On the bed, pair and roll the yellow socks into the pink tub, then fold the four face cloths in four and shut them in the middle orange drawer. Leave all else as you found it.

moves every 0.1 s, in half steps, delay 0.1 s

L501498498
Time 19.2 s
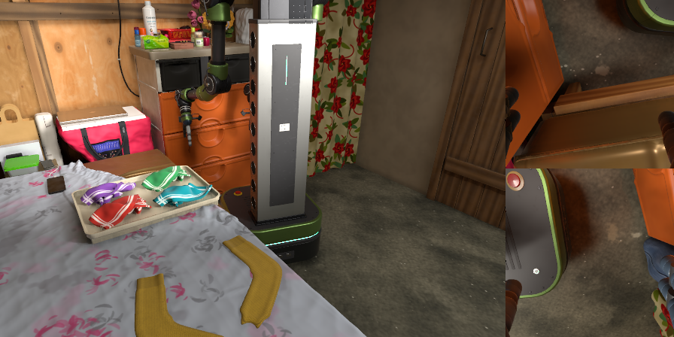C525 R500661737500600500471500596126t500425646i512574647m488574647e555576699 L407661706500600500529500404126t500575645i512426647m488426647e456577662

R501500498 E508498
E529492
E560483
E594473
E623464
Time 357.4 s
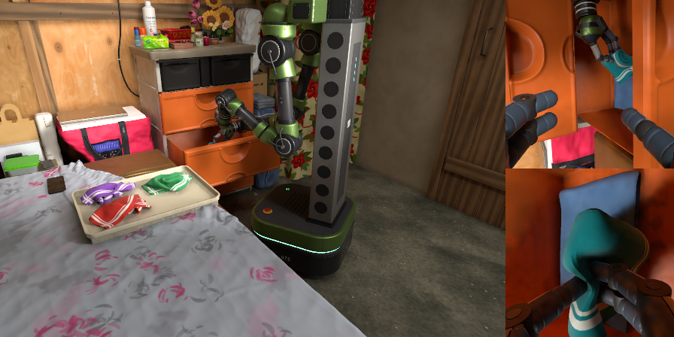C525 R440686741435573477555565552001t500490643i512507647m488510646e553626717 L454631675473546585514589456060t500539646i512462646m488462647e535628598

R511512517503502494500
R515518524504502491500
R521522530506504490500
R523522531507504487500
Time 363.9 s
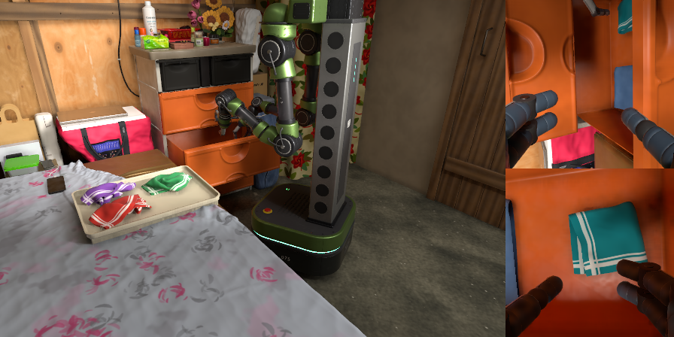C525 R477677762474595517581512557051t500465646i512533647m488533647e571629705 L454631675473546585514589456060t500539646i512462646m488462647e534628598

R495462487499498512500
R498476492
hold
hold
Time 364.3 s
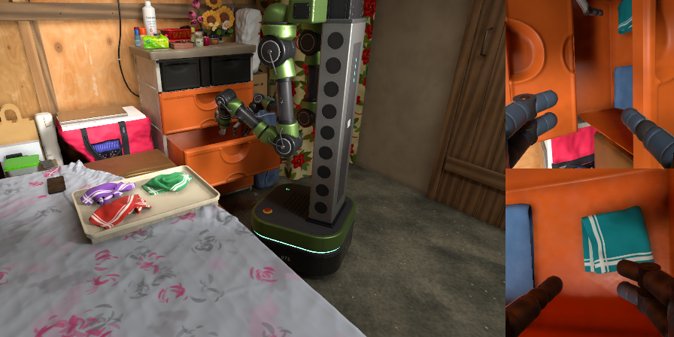C525 R476673760469594516580516557051t500465646i512533647m488533647e572629704 L454631675473546585514589456060t500539646i512462646m488462647e534628598

hold
R503488496503500501500t500504500i500496500m500496500 L491498487497500504500t500496500i500504500m500504500
R503476494506500503500t500505500i500495500m500495500 L477498474496498509500t500488500i500512500m500512500
R506460490510500506500t500505500i500495500m500495500 L457498455490496515500t500488500m500512500
R508448489511500508500t500505500i500495500m500495500 L443498440487496518500t500488500i500512500m500512500
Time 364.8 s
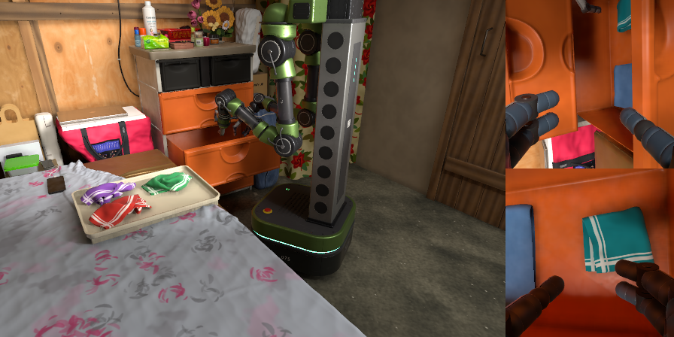C525 R477670760468593518580516558044t500469646i512530647m488530647e574629702 L452630673471546584512589455048t500533646i512468647m488468647e534628599

R510438485514500509500t500507498i500495499m500495499 L433498427483496523500t500496499i500503500m500503500
R511432483516500509500t500502500i500498500m500498500 L428500418481496524500t500487496i500510498m500510498
R511428483517500511500t500506499i500496499m500495499 L426500413478496526500t500497500i500501500m500502500
R511426483517500511500t500499501i500500501m500500501 L426500410477496524500t500489497i500508498m500508498
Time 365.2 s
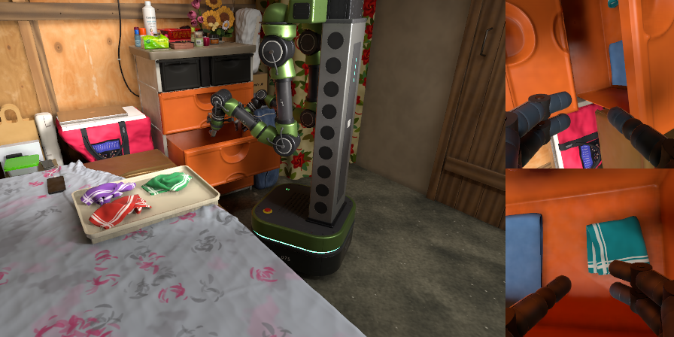C525 R478661758464590525579516559035t500474645i512526646m488526646e578629699 L442630661464550579502585447027t500521644i512477646m488477646e533628602

R511424483517500511500m500501500 L425500408473496521500t500503502i500500501m500500501
R511424483517500511500 L427500407472498520500
R510428481519498510500t500498500m500501500 L433498409471498518500
R511434483524494510500 L437498413472500515500
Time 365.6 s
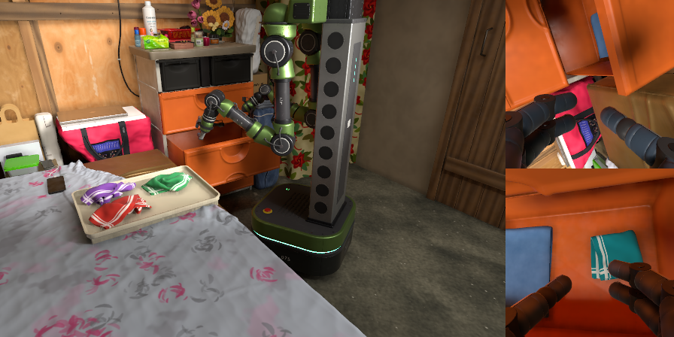C525 R480649755458584534578515561035t500474646i512526647m488526646e582628696 L429631646457556571493576436025t500521645i512479646m488479646e527629605

R511446483528486505500 L448500426475500513500m500499500
R511460483533478503500 L458500439480500509500
R508470482536472499500 L467500452483500507500
R507476483536470499500 L474500460484500504500
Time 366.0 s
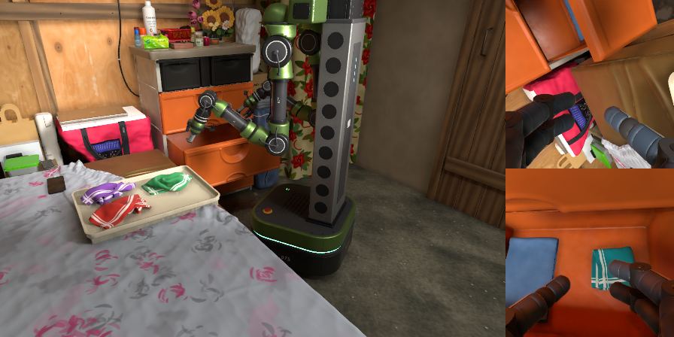C525 R481640753452577543573507568036t500473645i512526647m488526647e587628693 L421631634454562563488566426027t500523646i512478647m488478647e522629606

R507480483538468498500 L478498464486500503500
R505484484538468498500 L479498466487502505500
R507486483538468498500 L479500466486502503500
R505486484536470499500 L478500464486502503500
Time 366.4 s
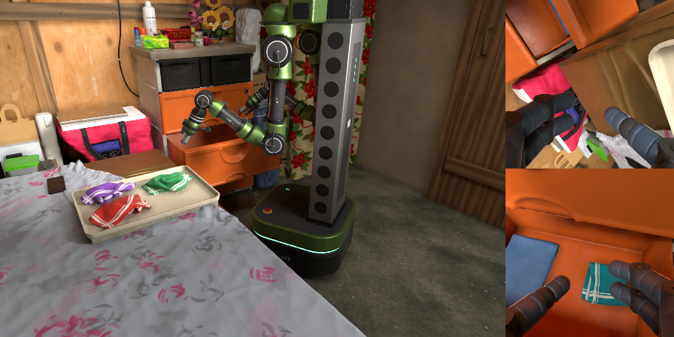C525 R482637750445568549559491580036t500473645i512526647m488526647e591627691 L417631628453566559486560421027t500523646i512478647m488478647e518629606

R507486483536470499500 L477500462485502501500
R507488483535468497500 L478502460485502501500
R507488483537468496500 L477504458484502500500
R504488482537468496500 L476504456484502500500
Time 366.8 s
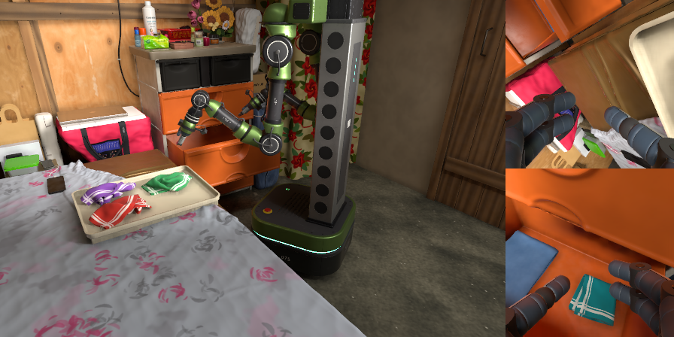C525 R482635747437558551545473585036t500473645i512526647m488526647e594626689 L413632622453570554485553417027t500523646i512478647m488478647e514629606

R504488482535468497500 L476506456484502500500
R504490482533468498500 L477506458484502500500
R504494486524476498500 L484504470
hold
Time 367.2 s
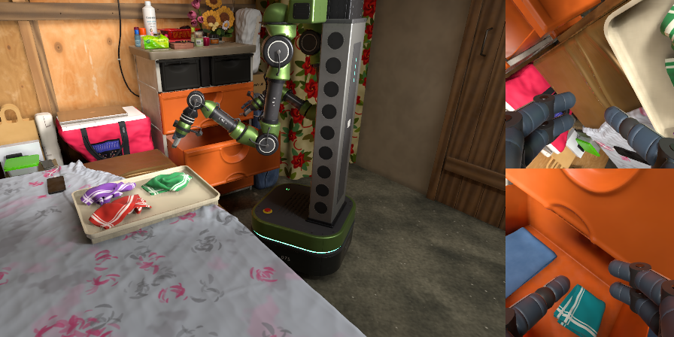C525 R483633745428549550529456585036t500473645i512526647m488526647e597625688 L409633615454575548484546413027t500523646i512478647m488478647e510629605

hold
hold
L502498499
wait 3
R503498501
R504498503
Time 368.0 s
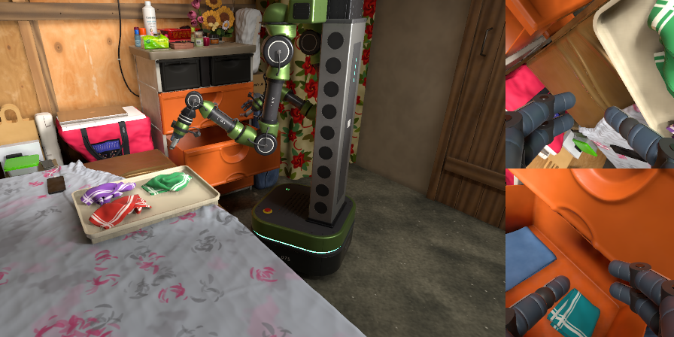C525 R483633744427547549526453584036t500473645i512526647m488526647e597624688 L409633613455576547484545412027t500523646i512478647m488478647e510629605

hold
hold
hold
R501500493511490499500 L494502485495502498500
R502500487521480498500 L487506471489502497500
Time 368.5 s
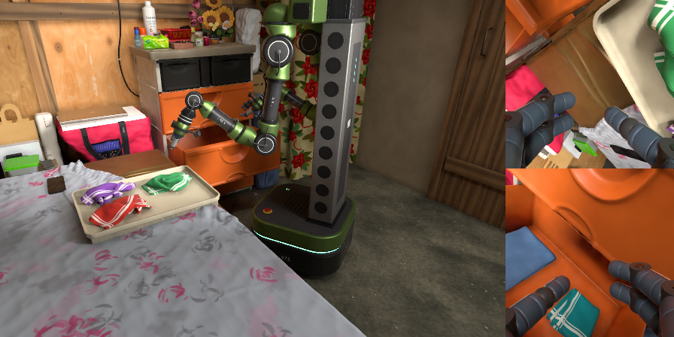C525 R483632744427547549525453584036t500473645i512526647m488526647e597624687 L409633613455576547484544412027t500523646i512478647m488478647e510629605

R504500482530470497500 L480508459485504494500
R503500480532466496500 L478510455485504494500
R503500480533466498500 L477512453485504492500
R501500481532466496500 L478514451483504493500
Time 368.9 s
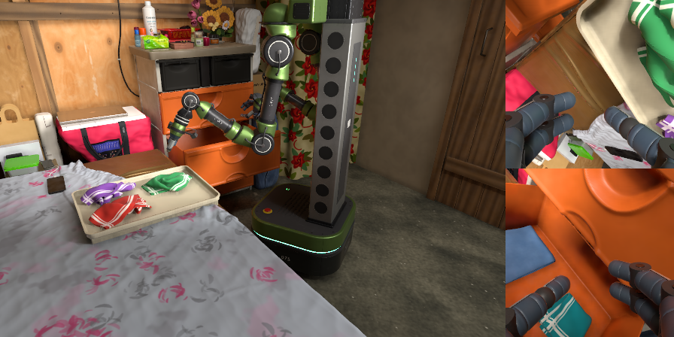C525 R483632741420541544512439579036t500473645i512526647m488526647e599624686 L406635607458580542483539409027t500523646i512478647m488478647e505628605

R501502481534466495500 L480514450483504493500
R500500479534464495500 L481514451483504493500
R499500478533464498500 L481516451484504491500
R499500478531464499500 L479516452484504488500
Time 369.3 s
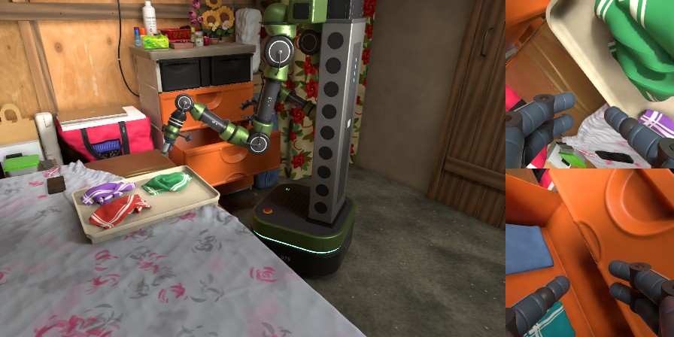C525 R483633738413535534496426567036t500473645i512526647m488526647e600623685 L402638599462586535482531407027t500523646i512478647m488478647e500627603

R498502479531464499500 L481516451485504485500
R498502479530462497500 L481516451485504485500
R498502479530462497500 L482518450485506485500
R498502479530462497500 L482518450485506485500
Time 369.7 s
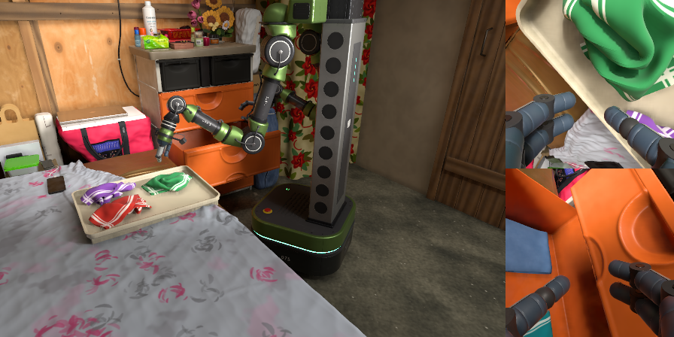C525 R482633734407531521483415550036t500473645i512526647m488526647e600623685 L399641591471591529482525405027t500523646i512478647m488478647e494625602

R496502480530462500500 L483520452487506484500
R495504478530462500500 L483518452487506484500
R493504479528462501500 L483520452488506482500
R493504479528462501500 L485518451487506480500
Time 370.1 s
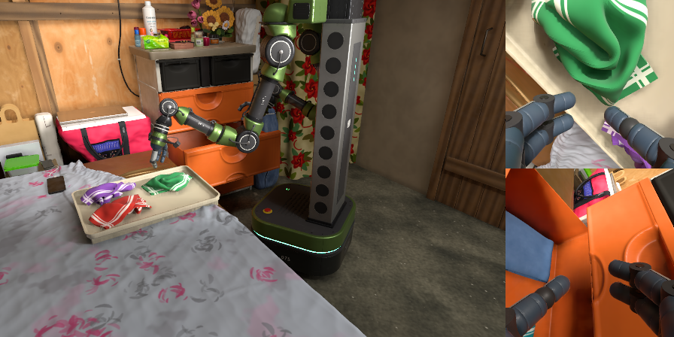C525 R481633730404529506474408531036t500473645i512526647m488526647e598624686 L396644583480595523481520404027t500523646i512478647m488478647e488623600

R493504479528460501500 L485520451489506479500
R493504479527460499500 L486520453489506479500
R493504479527462499500 L485518456491506480500
R492504481525466500500 L486518457491506480500
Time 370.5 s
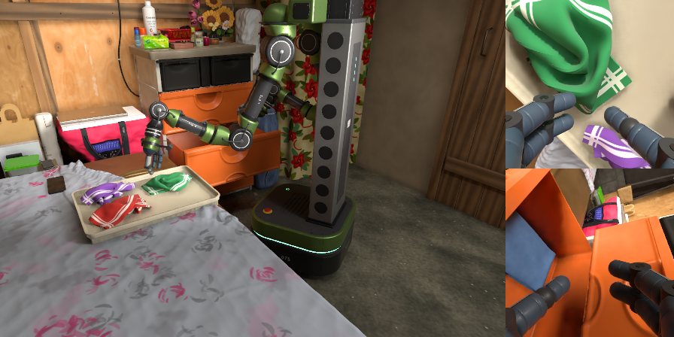C525 R480634726405529489470405510036t500473645i512526647m488526647e596625688 L394648575492598518479516403027t500523646i512478647m488478647e480620597

R495504482521470500500 L490514465491504484500
R495504487516478500500 L492510473493504488500
R498502492509486500500 L498506483
R500500496
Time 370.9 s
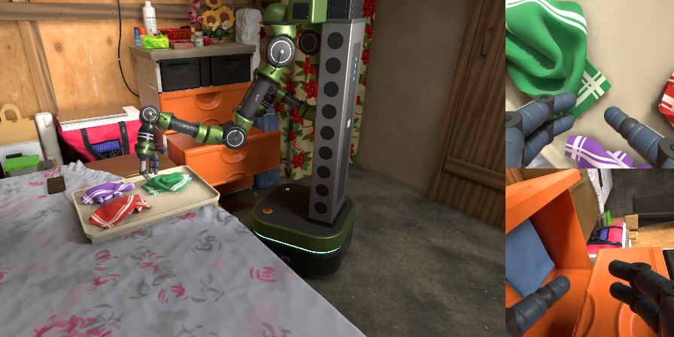C525 R478635723407531478470405494036t500473645i512526647m488526647e594626689 L392651569502599514478514403027t500523646i512478647m488478647e476617596

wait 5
L501496502
hold
hold
L503506501t500498500i500501500m500502500
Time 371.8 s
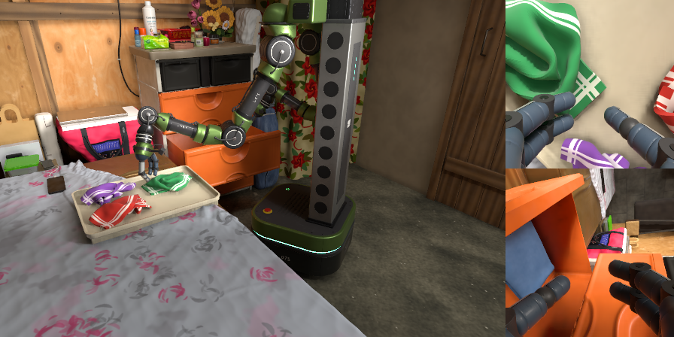C525 R478635723408531476470405493036t500473645i512526647m488526647e594626690 L392651568503599514478514403027t500523646i512478647m488478647e476617596

L502516499497498499500t500493498i500505499m500505499
L502530499496496500500t500497499i500502499m500502499
L502542499494492501500t500492497i500506498m500506498
L502550499494492501500t500502501i500500501m500500501
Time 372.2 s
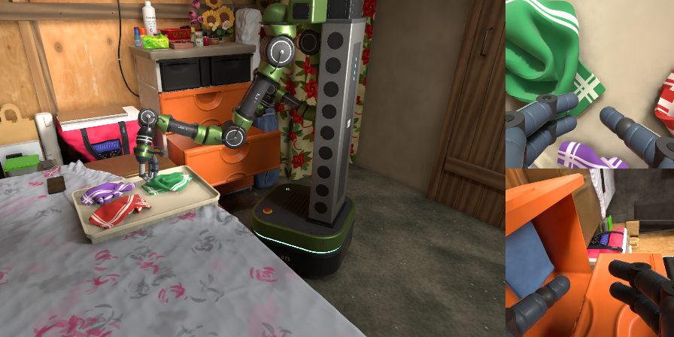C525 R478635723408531476470405493036t500473645i512526647m488526647e594626690 L392655568503599512480512403019t500518644i512482646m488481646e476617596

L504552498494492501500
L502544499494494501500i500498501m500498501
L502534499495494503500
L502526499496496502500
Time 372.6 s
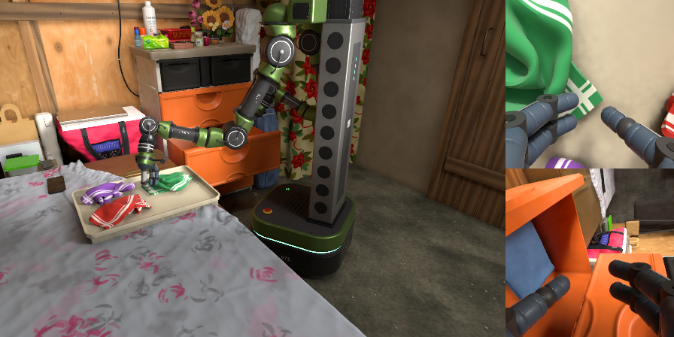C525 R478635723408531476470405493036t500473645i512526647m488526647e594626690 L392663568502600509484509402022t500520645i512481647m488481647e478618597

L502522499
L502520499
L503520501
L503518501
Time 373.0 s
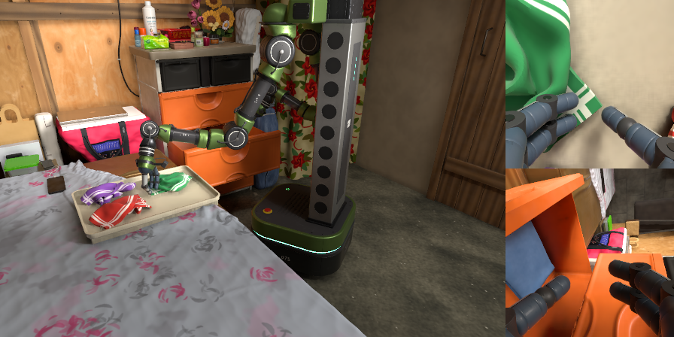C525 R478635723408531476470405493036t500473645i512526647m488526647e594626690 L392667568501600508485508402022t500520645i512481646m488481646e478619597

L503518501
hold
L500506500
hold
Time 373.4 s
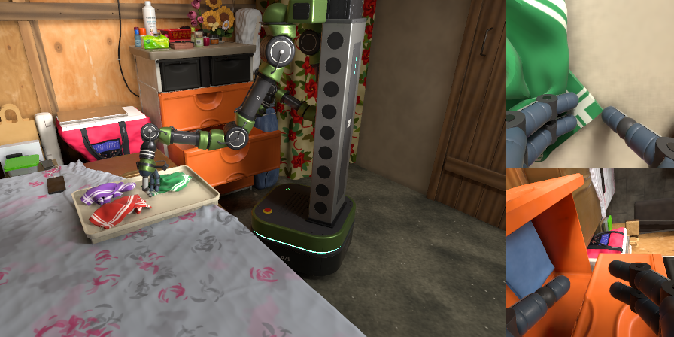C525 R478635723408531476470405493036t500473645i512526647m488526647e594626690 L392669568501600508485508401022t500520645i512481646m488481646e479619597

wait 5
Lt500501500
L503502501
hold
Li500500501m500500501
hold
hold
L503502501502500499500t500496500i500505500m500505500
L501502502506500499500i500506500m500506500
L502500504508500498500
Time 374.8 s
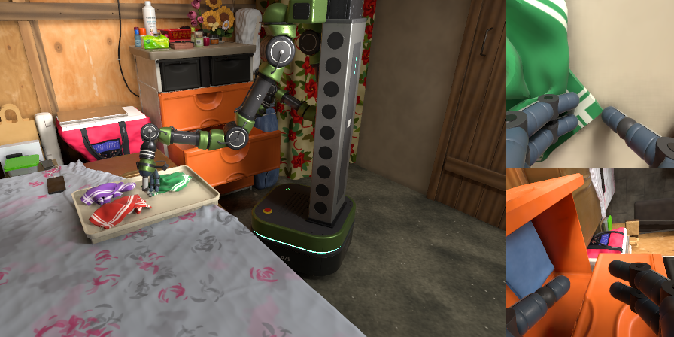C525 R478635723408531476470405493036t500473645i512526647m488526647e594626690 L392669568502600509485509402017t500518645i512483647m488484647e478619597

L502500504511500499500t500496500i500506499m500506499
L502502504511500499500t500496501i500506500m500506500
L502502504511500499500t500496501i500506500m500506500
L503502505511500499500t500496500i500505500m500505500
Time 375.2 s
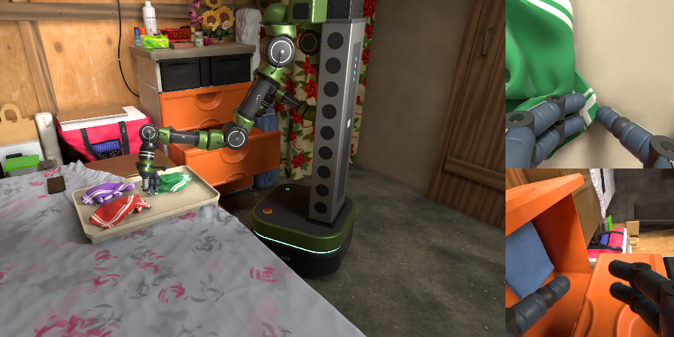C525 R478635723408531476470405493036t500473645i512526647m488526647e594626690 L392669568502599515485515402007t500513646i512489647m488489647e478618596

L503502505512500498500t500495500i500506500m500506500
Lt500494500i500506500m500506500
Li500506500m500506500
Lt500499499i500507499m500508499
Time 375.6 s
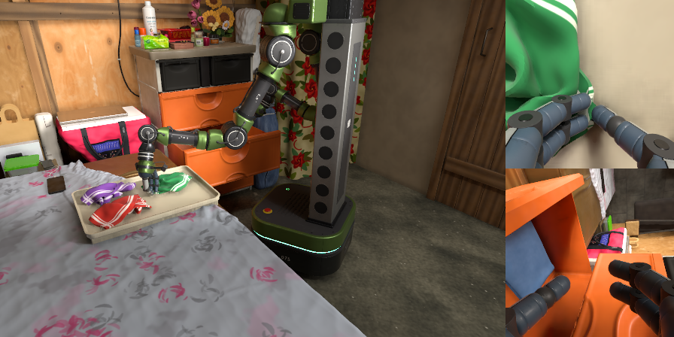C525 R478635723408531476470405493036t500473645i512526647m488526647e593626690 L393669569503598520485520403001t500510647i512493648m488492648e477618595

L504504503502500499500t500492496i500508496m500508496
Lt500480490i500516492m500517492
Lt500471484i500522488m500523487
Lt500469482i500524487m500525486
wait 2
L502498499i500523487
L503496501
L502490499
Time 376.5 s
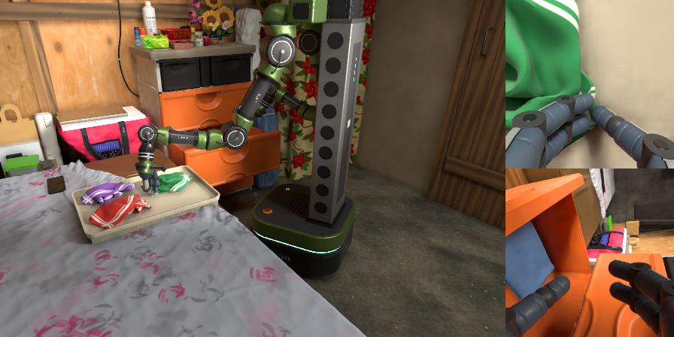C525 R478635723408531476470405493036t500473645i512526647m488526647e594626690 L393669569503598521485521403000t500510646i512495647m488494647e477618595

L502484499
L501478497
L501476497
L501476497
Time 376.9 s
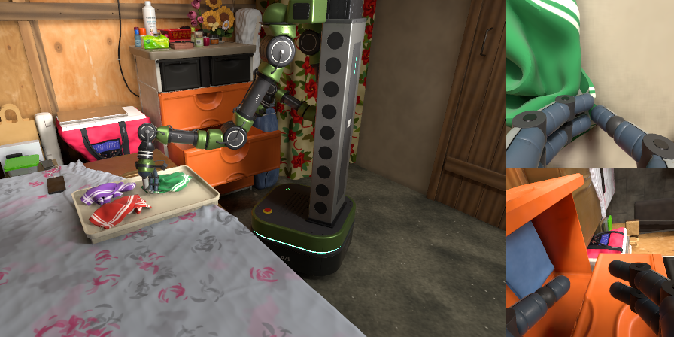C525 R478635723408531476470405493036t500473645i512526647m488526647e594626690 L393666569503598521485521403000t500510646i512495647m488494647e477618595

L501478497
L502482499
L502486499
L502490499
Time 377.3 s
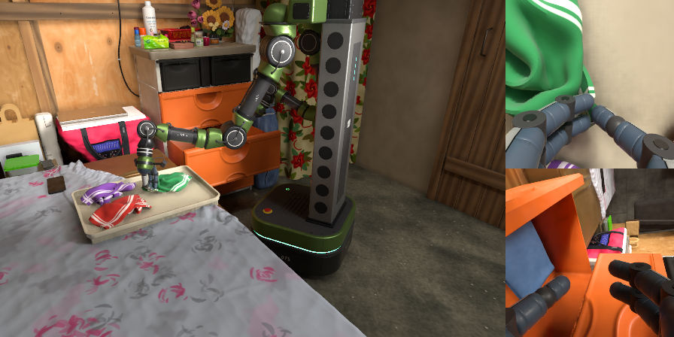C525 R478635723408531476470405493036t500473645i512526647m488526647e594626690 L393663568503598521485521403000t500510646i512495647m488494647e476617595

hold
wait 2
L501496502
R501490502e500492500 L501488502e500490500
R501476502e500476500 L501474502e500476500
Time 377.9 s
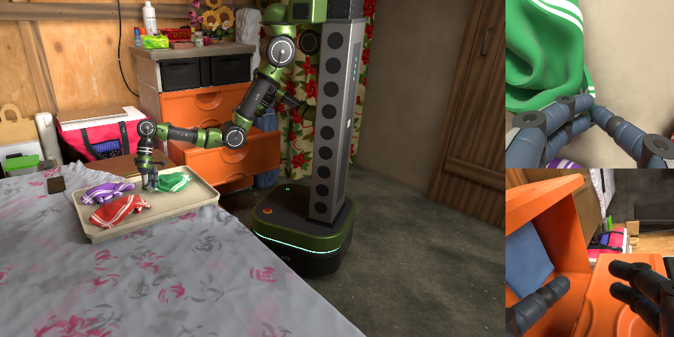C525 R478635723408531476470405493036t500473645i512526647m488526647e594626690 L393663568503598521485521403000t500510646i512495647m488494647e476617595

R501456502e498460501 L502456499e500458500
R502440499e498450501 L502438499e497448499
R502432499e496446502 L502432499e497444499
R502434499e496446502 L501434502e497444499
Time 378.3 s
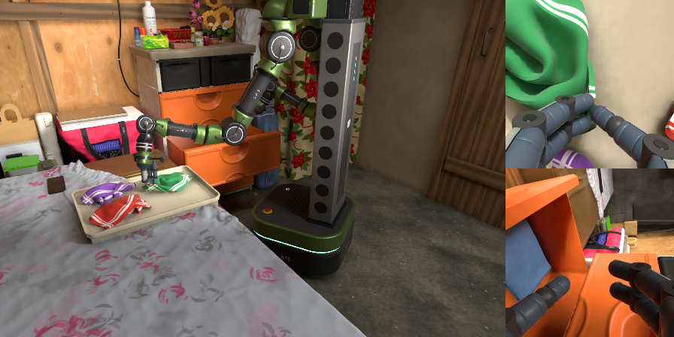C525 R478628723408531476470405493036t500473645i512526647m488526647e593619690 L393656568503598521485521403000t500510646i512495647m488494647e476610595

R503440501e498446501 L503440501e500444500
R501446502e500444500 L503444501e500444500
R501446502e500444500 L503444501t500476485e500444500
R503450501e502444499 L503448501t500482488m500518489e500444500
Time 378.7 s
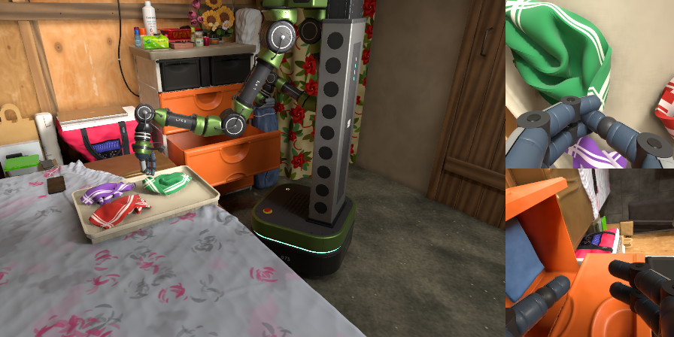C525 R478618723408531476470405493036t500473645i512526647m488526647e593610690 L393646568503598521485521403000t500500642i512501644m488501645e476601595

R503462501e504450498 L501462502e500452500
hold
Lt500484491i500513493m500514492
L502496499
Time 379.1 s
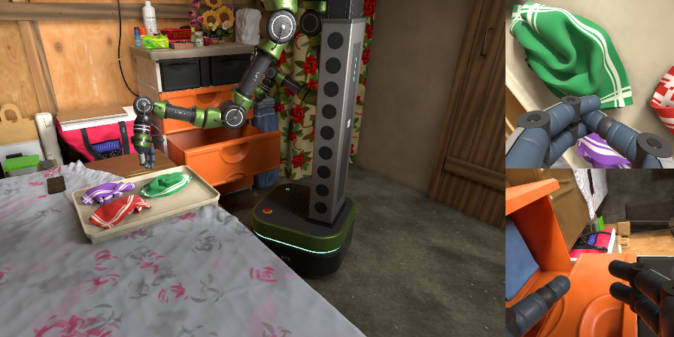C525 R478613723408531476470405493036t500473645i512526647m488526647e593603690 L393641569503598521485521403000t500500642i512501644m488501645e476595595

Lt500485491
Lt500491494i500508495m500508495
Lt500496498i500503498m500504498
Lt500500499i500500499m500501499
L501496502t500503501i500498501m500498500
L504492503500496504500t500505501i500497501m500498500
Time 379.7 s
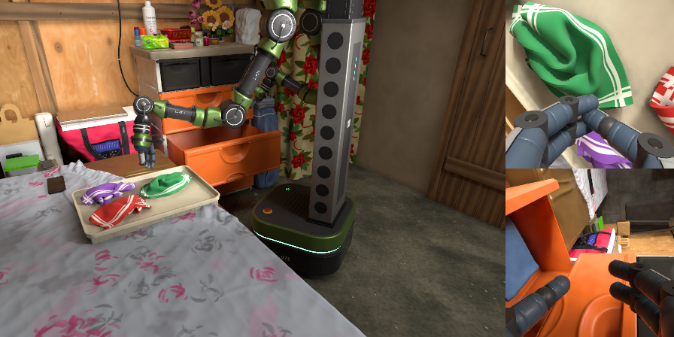C525 R478613723408531476470405493036t500473645i512526647m488526647e593603690 L393640568503598521485521403000t500502642i512499645m488498646e476595595

L505486504503494510500
L508478507504488516500i500497501m500498501
L510470510506484519500
L512464514506482524500
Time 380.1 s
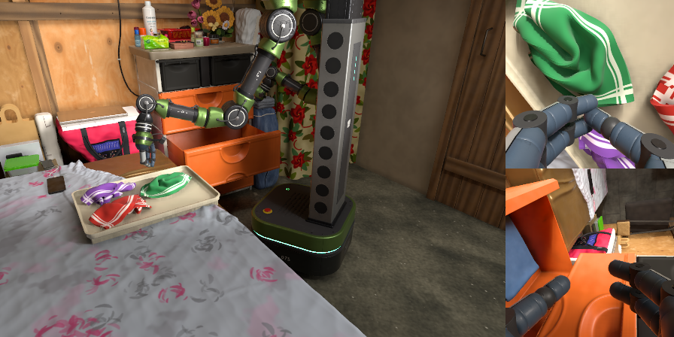C525 R478612723408531476470405493036t500473645i512526647m488526647e593603690 L393638569495597522489522403000t500503642i512498645m488497646e480597595

L513460516508480527500t500504501i500497501
L514458517506478528500
L514456517509478529500m500499500
L515454519511478528500
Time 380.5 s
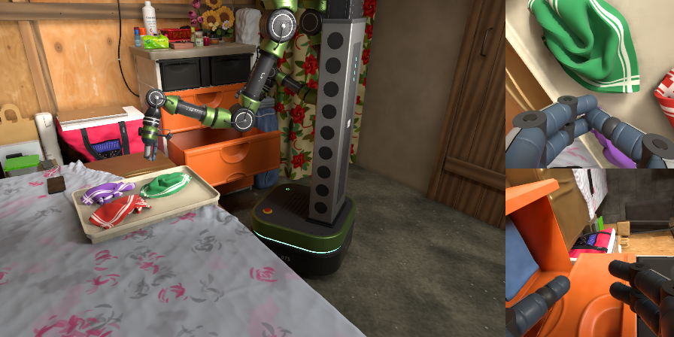C525 R478612723408531476470405493036t500473645i512526647m488526647e593603690 L395631572478594524497524403000t500506642i512497646m488496646e487600597

L515454519513478527500
L514454522514476526500t500497499i500502499m500503499
L515454524514476526500t500486493i500511494m500512494
L516452525516476525500t500478486i500519489m500519489
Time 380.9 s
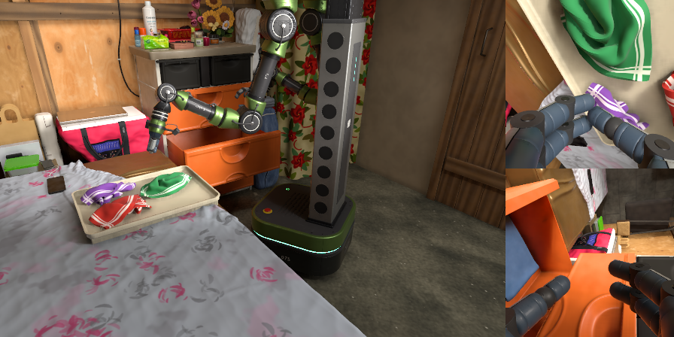C525 R478613723408531476470405493036t500473645i512526647m488526647e593603690 L396624575460588526505531405000t500505642i512497645m488497646e494603599

L516450525516478525500t500481489i500516491m500516491
L515450528517478523500t500489494i500510495m500510495
L515452528519478522500t500497499i500504498m500504498
L514452531520478524500t500503502i500499501m500499501
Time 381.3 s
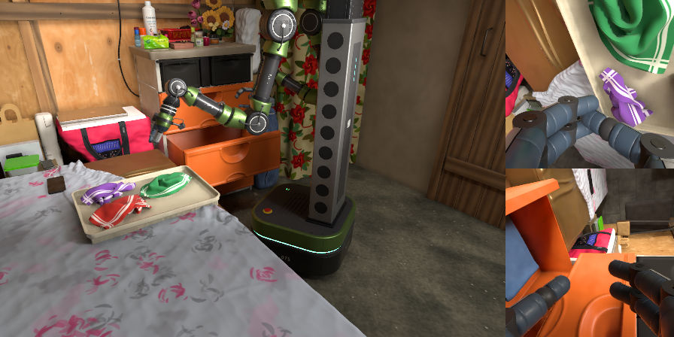C525 R478612723408531476470405493036t500473645i512526647m488526647e593603690 L398616580445579528513540409000t500501640i512499644m488499645e500604600

L515452533521478523500t500506503i500496502m500496502
L515450533521478523500
L516450534522478520500t500505502
L517452536524480519500
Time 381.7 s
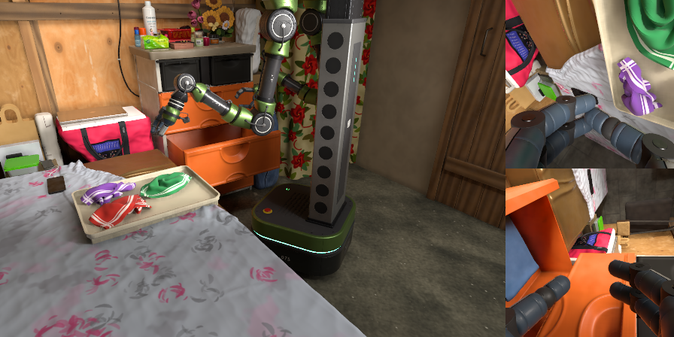C525 R478613723408531476470405493036t500473645i512526647m488526647e593603690 L400608585433568528518552417000t500505642i512496646m488496646e506606602

L516452539526480518500
L516452539528480519500t500496498i500504498m500504498
L516450542527482517500t500485493i500512494m500512494
L517450543529482516500t500476486i500519489m500519489
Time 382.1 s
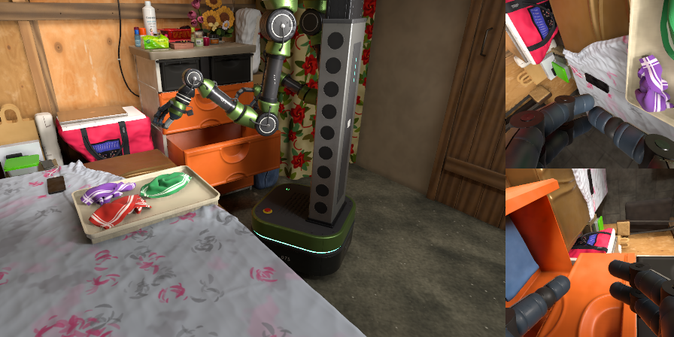C525 R478613723408531476470405493036t500473645i512526647m488526647e593603690 L402601592423557529521566427000t500505642i512497645m488498646e511606604

L516450546529482516500t500480489i500516491m500516491
L517450548531484515500t500489494i500511495m500510495
L516450550530484513500t500497498i500505498m500505498
L516450555532486512500t500503502i500500501m500500501
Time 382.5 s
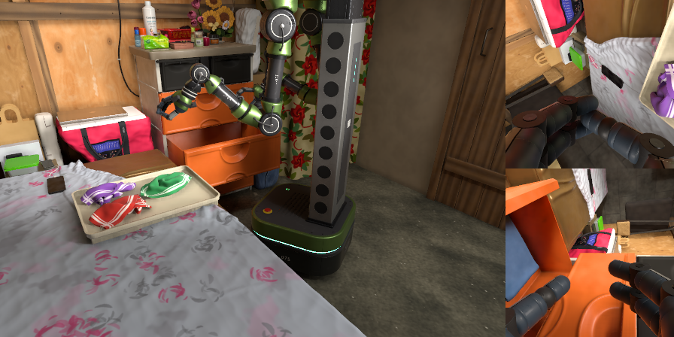C525 R478613723408531476470405493036t500473645i512526647m488526647e593603690 L404592599415545529521578441000t500501640i512499645m488499645e514607605

L514452556533486511500t500506503i500497502m500497502
L515452558533488510500m500497501
L515452558534490509500
L514454560533492507500
